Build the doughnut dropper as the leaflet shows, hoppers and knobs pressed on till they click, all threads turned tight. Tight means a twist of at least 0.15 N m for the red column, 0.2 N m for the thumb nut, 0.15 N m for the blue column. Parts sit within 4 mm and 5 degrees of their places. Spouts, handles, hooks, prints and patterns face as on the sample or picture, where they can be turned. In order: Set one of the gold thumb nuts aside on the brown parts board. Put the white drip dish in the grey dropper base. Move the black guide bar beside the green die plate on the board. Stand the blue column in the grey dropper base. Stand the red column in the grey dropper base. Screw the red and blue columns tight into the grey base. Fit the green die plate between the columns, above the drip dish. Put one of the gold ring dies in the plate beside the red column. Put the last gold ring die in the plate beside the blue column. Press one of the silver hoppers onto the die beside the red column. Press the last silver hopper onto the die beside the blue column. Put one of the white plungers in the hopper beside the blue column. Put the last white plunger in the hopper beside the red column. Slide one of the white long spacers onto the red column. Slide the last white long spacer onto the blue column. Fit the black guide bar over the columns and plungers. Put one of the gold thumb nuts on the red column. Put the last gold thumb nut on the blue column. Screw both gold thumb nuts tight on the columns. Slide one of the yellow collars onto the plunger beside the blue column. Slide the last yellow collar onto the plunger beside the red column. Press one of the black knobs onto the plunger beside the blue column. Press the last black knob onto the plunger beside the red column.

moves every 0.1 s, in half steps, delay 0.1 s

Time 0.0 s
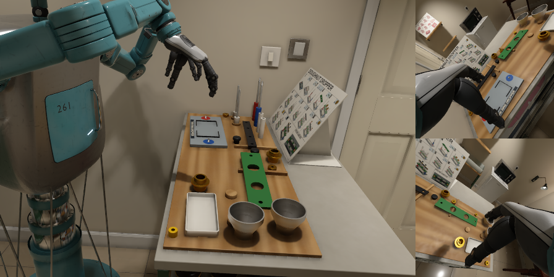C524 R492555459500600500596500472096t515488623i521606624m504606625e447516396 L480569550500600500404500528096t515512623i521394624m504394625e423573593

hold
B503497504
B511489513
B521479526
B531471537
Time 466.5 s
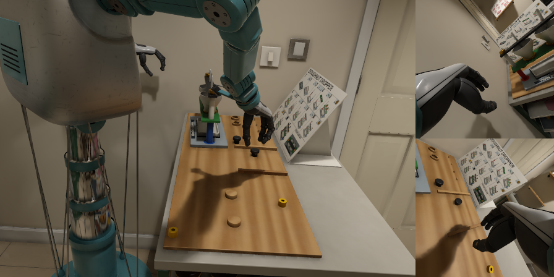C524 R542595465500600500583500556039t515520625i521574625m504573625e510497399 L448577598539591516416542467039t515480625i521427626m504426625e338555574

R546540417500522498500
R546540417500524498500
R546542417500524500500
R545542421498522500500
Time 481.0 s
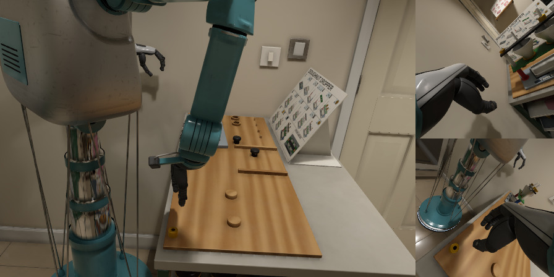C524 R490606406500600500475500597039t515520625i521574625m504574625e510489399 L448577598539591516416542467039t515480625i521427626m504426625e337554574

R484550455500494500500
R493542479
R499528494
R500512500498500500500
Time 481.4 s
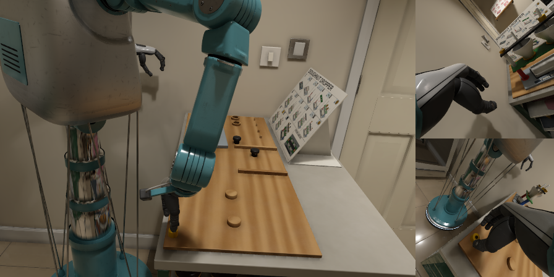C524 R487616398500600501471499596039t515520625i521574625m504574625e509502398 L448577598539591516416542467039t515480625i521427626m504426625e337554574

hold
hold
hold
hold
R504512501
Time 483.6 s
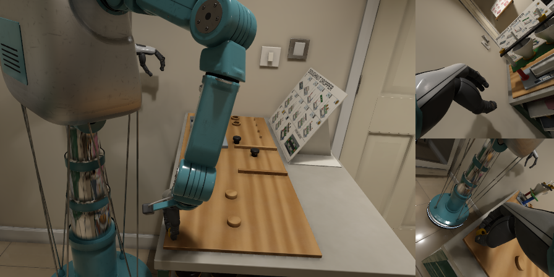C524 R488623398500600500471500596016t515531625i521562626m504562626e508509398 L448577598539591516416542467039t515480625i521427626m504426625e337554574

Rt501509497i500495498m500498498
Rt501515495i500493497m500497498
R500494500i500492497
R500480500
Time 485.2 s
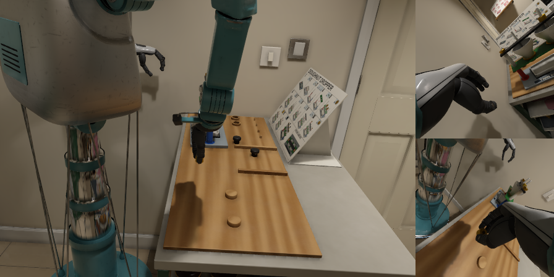C524 R502595448500600499486501599013t515534624i522561625m504562625e509480401 L448577598539591516416542467039t515480625i521427626m504426625e337554574

R525458596502510500500
R523458598502510500500
R521458600502508498500
R519458599500508498500
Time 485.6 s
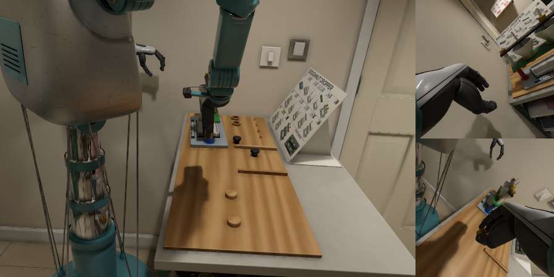C524 R507586469500600500492500600013t515534624i522561625m504562625e510481401 L448577598539591516416542467039t515480625i521427626m504426625e337554574

R515458601500510500500
R513458601502510500500
R511458600502510500500
R506458602500508500500
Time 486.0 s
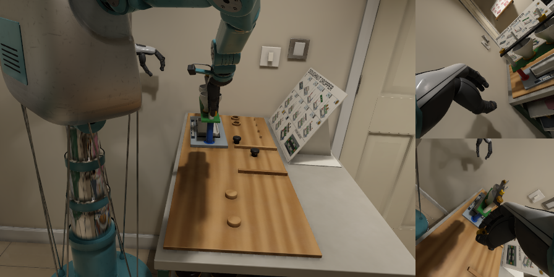C524 R509578488500600500498500600013t515534624i522561625m504562625e512491402 L448577598539591516416542467039t515480625i521427626m504426625e337554574

R504460602500508498500
R500460601500510498500e529606569
R498458601500510500500
R496458602500508500500
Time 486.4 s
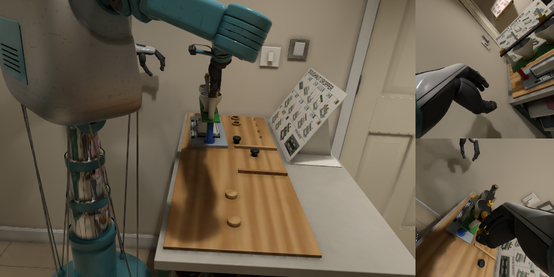C524 R509569510500600500505500600013t515534624i522561625m504562625e518514412 L448577598539591516416542467039t515480625i521427626m504426625e337554574

R494460602500508500500
R492460602500510498500
R492460600500510498500
R492458600500508498500
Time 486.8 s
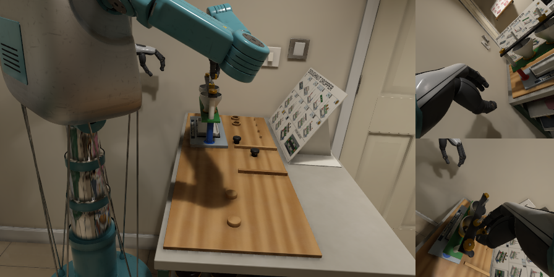C524 R508560532500600499512501599013t515534624i522561625m504562625e522529436 L448577598539591516416542467039t515480625i521427626m504426625e337554574

R492458602502508500500
R492458602502510500500
R493466598500510498500
R493478594500510498500
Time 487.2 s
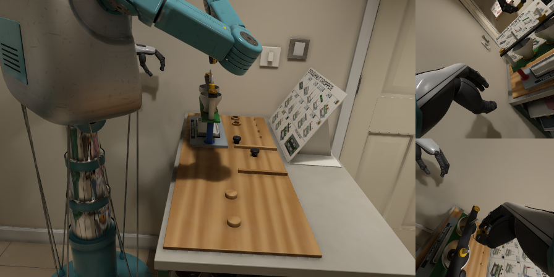C524 R506551554500600499518501598013t515534624i522561625m504562625e522531463 L448577598539591516416542467039t515480625i521427626m504426625e337554574

R496504576
R497534548502502500500
R499550522
R501546506
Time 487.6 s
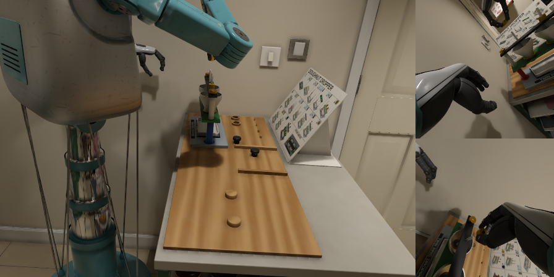C524 R505554568500600499522501598013t515534624i522561625m504562625e518530478 L448577598539591516416542467039t515480625i521427626m504426625e337554574

R500528500
R500512500
hold
hold
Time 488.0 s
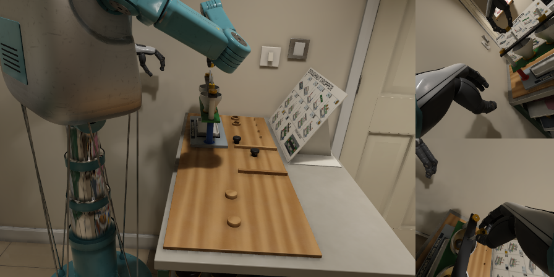C524 R505559568500600500522500598013t515534624i522561625m504562625e517533477 L448577598539591516416542467039t515480625i521427626m504426625e337554574

Rt500511497i499492498m501494498
hold
hold
R500502498
R501506496
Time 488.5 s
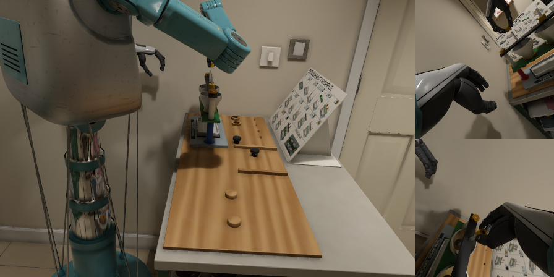C524 R505559568500600500522500598013t515533624i521561625m504562625e517533477 L448577598539591516416542467039t515480625i521427626m504426625e337554574

R501508496
R500510498
R500512498
R500512498
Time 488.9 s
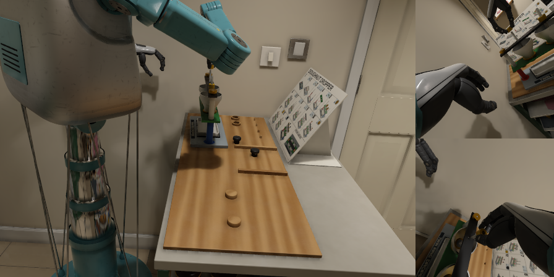C524 R505561568500600500522500598013t515533624i521561625m504561625e517534476 L448577598539591516416542467039t515480625i521427626m504426625e337554574

R500510500
R500510500
R500512500
R500512500
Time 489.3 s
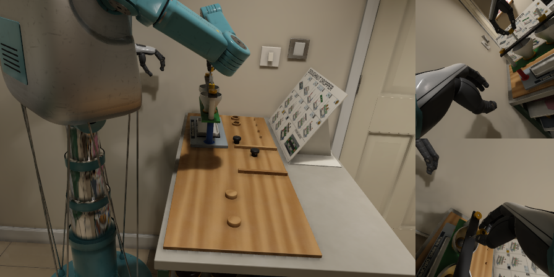C524 R505563567500600500522500598013t515533624i521561625m504562625e516535476 L448577598539591516416542467039t515480625i521427626m504426625e337554574

R500510500
R500510500
R500512500
R500512500
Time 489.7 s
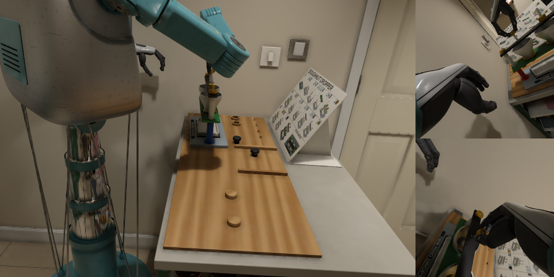C524 R505565567500600500522500598013t515533624i521561625m504562625e516536475 L448577598539591516416542467039t515480625i521427626m504426625e337554574

R500510500
R500510500
R500512500
R500512500
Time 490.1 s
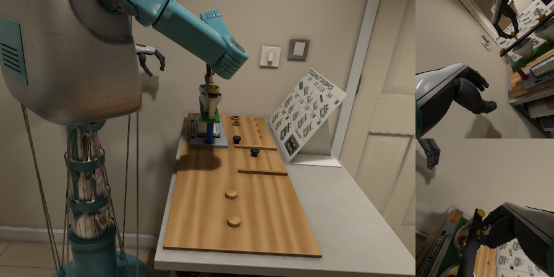C524 R505568568500600500522500598013t515533624i521561625m504562625e515537475 L448577598539591516416542467039t515480625i521427626m504426625e337554574

R500510500
R500510500
R500510500e503500496
R500510500e503500496
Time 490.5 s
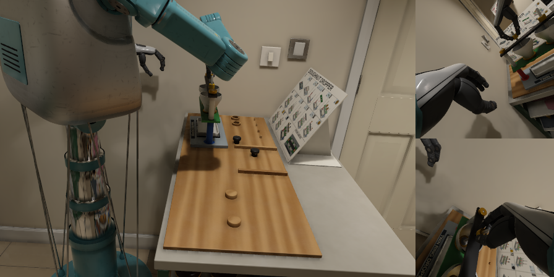C524 R505571567500600500522500598013t515533624i521561625m504562625e515538474 L448577598539591516416542467039t515480625i521427626m504426625e337554574

R500510500e500502498
R500512500
R500510500t502512496i499493497
R500506500
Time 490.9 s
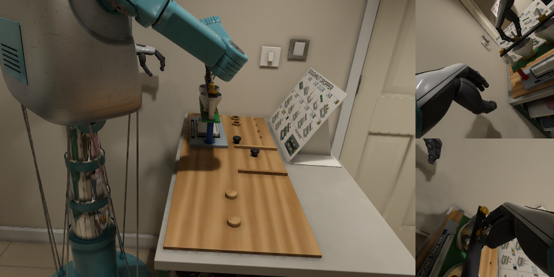C524 R505573567500600500522500598013t515533624i521561625m504562625e515538474 L448577598539591516416542467039t515480625i521427626m504426625e337554574

R500504500
hold
hold
R500500500t500509497i499495498m500496498
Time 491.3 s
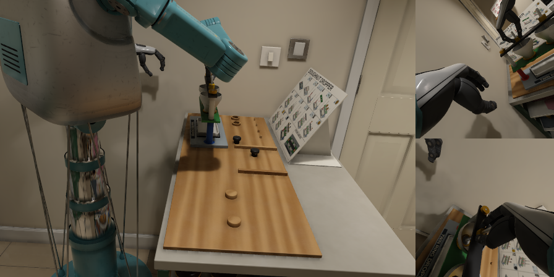C524 R505573568500600500522500598013t516533624i521561625m504561625e515539474 L448577598539591516416542467039t515480625i521427626m504426625e337554574

Rt500503499i500498499m500499499
Rt500499500i500501500m500501500
Rt500499500i500501500m500502500
R500498500t500498500i500502500m500502500
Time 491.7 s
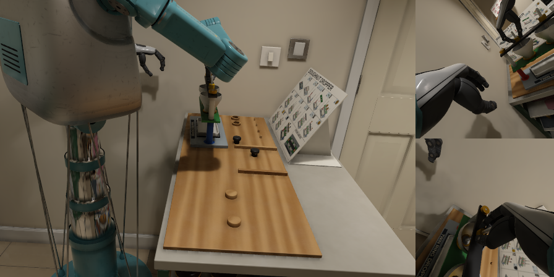C524 R505573567500600500522500598016t516531624i521562625m504562625e515539474 L448577598539591516416542467039t515480625i521427626m504426625e337554574

Rt500498500i500503500m500503500
Rt500494500i500506500m500506500
Rt500492500i500508500m500508500
Rm500506500
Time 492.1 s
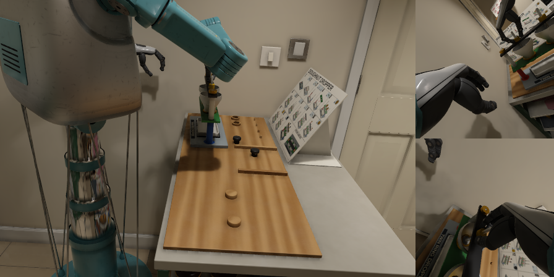C524 R505573567500600500522500598024t515528624i521566625m504567625e515538474 L448577598539591516416542467039t515480625i521427626m504426625e337554574

hold
R500498500t500497500i500502501m500502500
R500488500t500493500i500507501m500507500
R502478498500502500500t500492500i500507500m500507500
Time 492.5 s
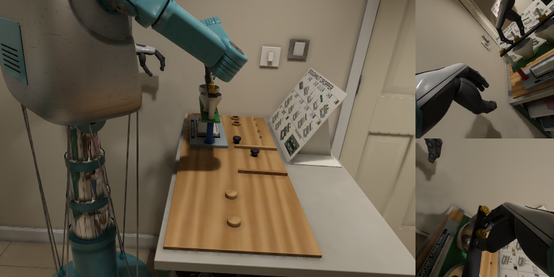C524 R505573567500600500522500598035t515522624i521572625m504572625e515538474 L448577598539591516416542467039t515480625i521427626m504426625e337554574

R520478489500506500500t500494500i500506500
R540486475500510500500
R560510462500512500500
R571536453500516500500
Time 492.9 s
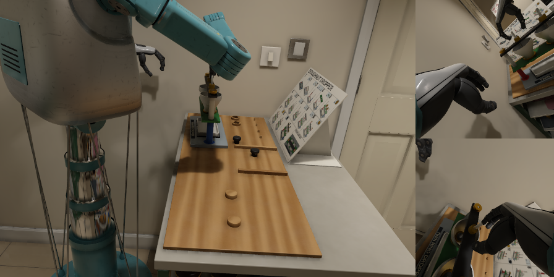C524 R511569564500600500527500596048t515515624i521579625m504578625e517537471 L448577598539591516416542467039t515480625i521427626m504426625e337554574

R575548452500518500500
R575548450500518500500
R570548445500516500500
R565550440500518500500
